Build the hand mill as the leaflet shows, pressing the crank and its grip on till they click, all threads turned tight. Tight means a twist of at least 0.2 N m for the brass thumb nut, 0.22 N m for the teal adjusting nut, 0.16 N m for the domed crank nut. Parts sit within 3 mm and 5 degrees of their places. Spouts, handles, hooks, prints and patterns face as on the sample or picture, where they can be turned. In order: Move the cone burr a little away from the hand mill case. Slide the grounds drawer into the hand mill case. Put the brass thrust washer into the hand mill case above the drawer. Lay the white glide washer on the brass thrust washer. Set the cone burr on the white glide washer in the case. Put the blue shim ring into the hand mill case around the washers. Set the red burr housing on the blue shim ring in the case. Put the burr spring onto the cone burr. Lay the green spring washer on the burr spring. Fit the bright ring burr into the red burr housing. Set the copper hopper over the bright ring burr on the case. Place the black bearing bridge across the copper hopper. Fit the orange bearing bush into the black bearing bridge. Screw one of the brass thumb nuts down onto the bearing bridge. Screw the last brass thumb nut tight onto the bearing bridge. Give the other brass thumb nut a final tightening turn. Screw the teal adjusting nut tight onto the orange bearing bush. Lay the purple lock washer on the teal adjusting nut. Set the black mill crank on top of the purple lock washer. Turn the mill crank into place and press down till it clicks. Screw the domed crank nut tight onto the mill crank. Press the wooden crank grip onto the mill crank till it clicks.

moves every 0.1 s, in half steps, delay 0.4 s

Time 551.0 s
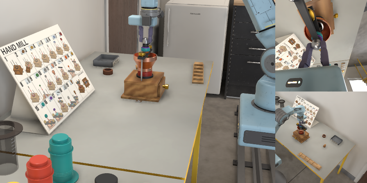C520 R511580617500600500592500461023e587501620

R488500501500606500500e488502482
R489500504500606500500e489500480
R490500507501606498500e488500482
R490500509501610498500e488502482
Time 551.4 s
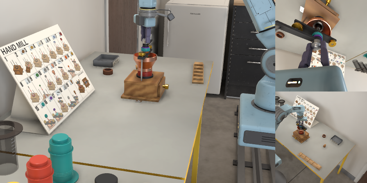C520 R509580615500600500537500407023e585500615

R493500510501612498500e490502483
R495500511500612500500
R497500512501612498500
R499500513501612498500
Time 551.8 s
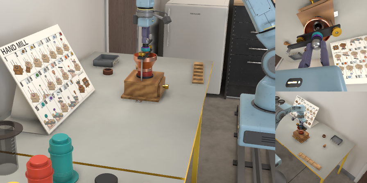C520 R507580615500600500460500408023e583501611

R503500514500612500500
R505500513501612498500
R506500511501610498500
R509500510500610500500
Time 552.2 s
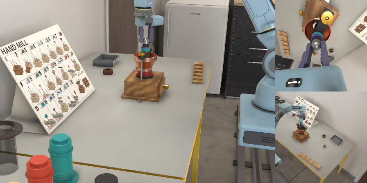C520 R505580617500600500405500468023e581501607

R509500508500610500500
R512500507501612498500e502496486
R512500503501608498500
R513500501500608500500
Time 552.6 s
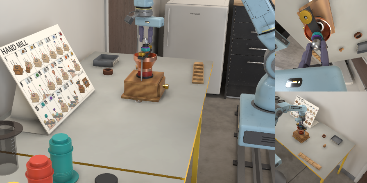C520 R505580620500600500413500549023e580501602

R512500499500596500500
R510500498500580500500
R505500498500552500500
R503500499500522500500
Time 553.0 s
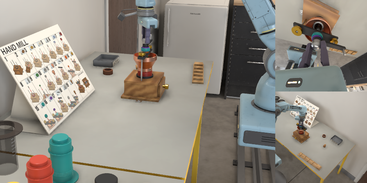C520 R507580621500600500477500597023e580500599

hold
hold
R500500500500500500512
hold
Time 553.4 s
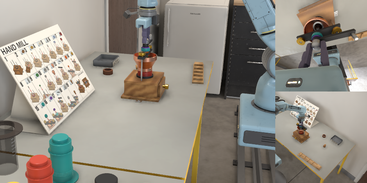C520 R509580621500600500535500594023e580499595

hold
hold
R500500500500492500500
R498500505500468500500
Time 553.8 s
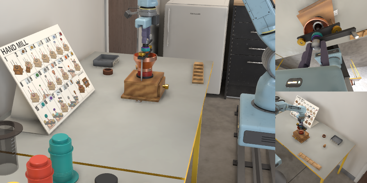C520 R509580621500600500537500593027e580499595

R494500508500442500500
R490500507500416500500
R488500503500398500500
R486500498501390498500
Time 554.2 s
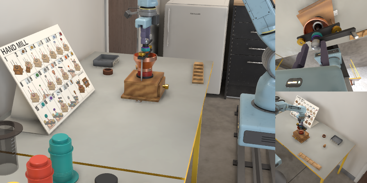C520 R509580621500600500535500594036e580499595

R485502494501390498500
R487500490498390499500e499506528
R491500490498390499500
R494500489500390500500
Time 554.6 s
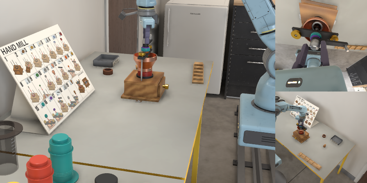C520 R507580622500600500477500597036e580500598

R494500484500388500500
R497500486500388500500
R501500487500390500500
R504500486500388500500
